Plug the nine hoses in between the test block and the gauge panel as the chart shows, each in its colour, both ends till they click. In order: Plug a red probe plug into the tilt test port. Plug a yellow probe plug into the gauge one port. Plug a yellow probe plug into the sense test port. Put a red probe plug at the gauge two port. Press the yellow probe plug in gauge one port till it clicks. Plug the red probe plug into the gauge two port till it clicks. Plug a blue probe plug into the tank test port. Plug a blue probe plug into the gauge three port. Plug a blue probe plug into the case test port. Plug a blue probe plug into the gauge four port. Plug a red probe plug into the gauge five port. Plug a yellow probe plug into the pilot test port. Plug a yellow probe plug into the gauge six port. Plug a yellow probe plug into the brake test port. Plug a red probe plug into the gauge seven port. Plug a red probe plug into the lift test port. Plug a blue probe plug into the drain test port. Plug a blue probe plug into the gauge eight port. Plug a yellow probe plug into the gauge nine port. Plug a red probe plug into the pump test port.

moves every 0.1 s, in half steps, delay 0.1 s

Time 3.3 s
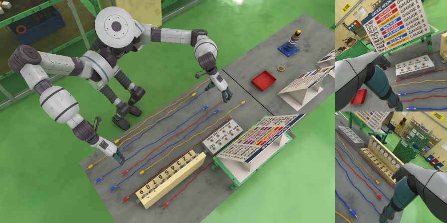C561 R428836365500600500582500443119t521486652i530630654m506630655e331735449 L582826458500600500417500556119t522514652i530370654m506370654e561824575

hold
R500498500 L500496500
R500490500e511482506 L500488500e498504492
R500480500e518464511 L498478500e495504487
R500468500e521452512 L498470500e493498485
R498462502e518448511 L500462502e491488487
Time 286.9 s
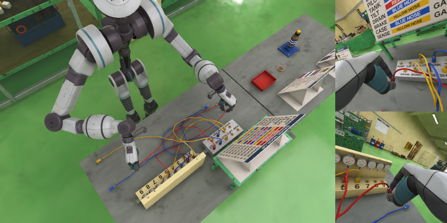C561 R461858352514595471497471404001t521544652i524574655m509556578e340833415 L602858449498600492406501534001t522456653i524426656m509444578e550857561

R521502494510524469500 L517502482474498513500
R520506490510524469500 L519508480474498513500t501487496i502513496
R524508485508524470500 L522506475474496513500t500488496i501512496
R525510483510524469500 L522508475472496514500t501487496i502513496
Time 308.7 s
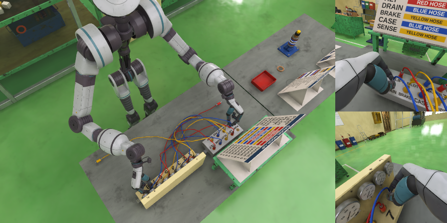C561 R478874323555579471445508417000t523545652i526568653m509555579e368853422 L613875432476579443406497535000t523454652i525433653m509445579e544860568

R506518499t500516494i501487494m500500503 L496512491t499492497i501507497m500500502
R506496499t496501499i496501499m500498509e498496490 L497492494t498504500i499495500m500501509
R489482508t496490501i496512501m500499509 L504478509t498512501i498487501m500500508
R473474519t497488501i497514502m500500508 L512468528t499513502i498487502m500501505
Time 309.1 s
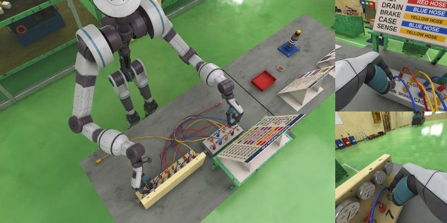C561 R478874323554579472445508417000t523545652i525570653m509554584e368853421 L612874432476579444406495534000t522454652i524429653m509445584e544860568

R473472517t498488502i497514502m500501507 L512468528i498489501m500500503
R488480511t500495501i499505501m500499504 L505480517i499496500m500500503
Rm500500502 Lt500501500
Ri500498500m500500501 Li500501500m500500503
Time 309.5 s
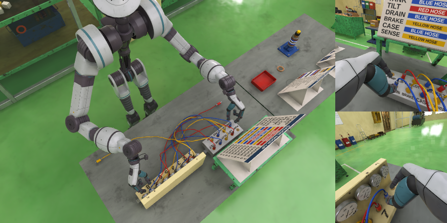C561 R474869326554579472445508417015t521533654i523584655m509554592e363852422 L614869437476579444406496535014t521466653i523417655m509445589e546858572

hold
Lm500500502
Lm500500502
R497504505 L497504505
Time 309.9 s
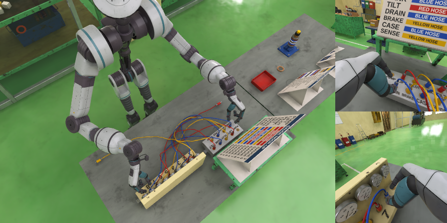C561 R474870326554580472445508417014t521534654i523582655m509554593e363851422 L614870436476579444406496535014t522466653i523418655m509445592e546858572

hold
hold
L500504500
hold
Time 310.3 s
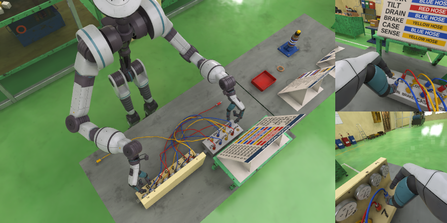C561 R474870326554580472445508417014t521534654i523582655m509554593e363851422 L614870436476579444406496535014t522466653i523418655m509445593e546858572

hold
R478472523500496508500 L486472523505502495500e511486526
R455444541499490516500 L473444542512506489500
R444430548497484527500e436450476 L471430548519508482500
R448450545498480533500e441446469 L472450544524510479500
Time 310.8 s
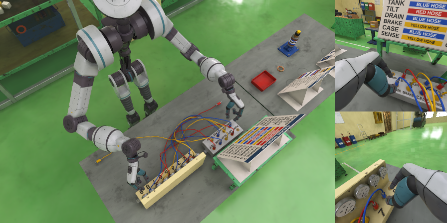C561 R470865330551582473447505415014t521534654i523582655m509554593e358849421 L612865440478582447407498536014t521466653i523418655m509445593e548856576

R450464538499480537500e445444468 L479464537528510478500
R450470536499478537500e446442472 L482470532528510478500
R446472537499478537500e442440477 L484472532528510478500
R441476540499478537500e441438481 L480476534528512478500
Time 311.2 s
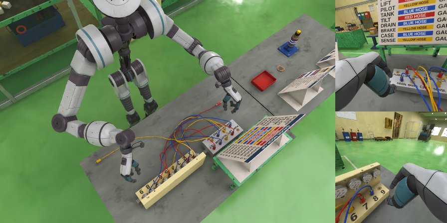C561 R459856338534591477459492409014t521534654i523582655m509554593e346838416 L608856449488592463409505542014t521466653i523418655m509445593e554850582

R439480540497478537500e442434483 L483478536526512479500
R438484538497478537500e442430485 L482484534526512479500
R436490539499480537500 L484492534528510478500
R436492539499480537500 L486494531528510476500
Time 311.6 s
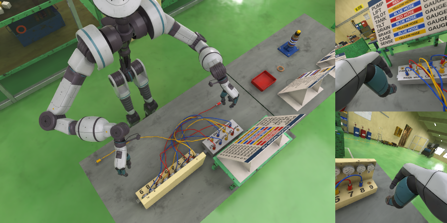C561 R446852346513597477477481405014t521534654i523582655m509554593e334825412 L604852457501598481414511550014t521466653i523418655m509445593e561843587

R434498537499478537500 L486498531528510476500
R434504537497478539500 L485504529526510479500
R434508537497480537500 L485508529526510479500
R438512536499480537500e456418494 L487512529528510478500
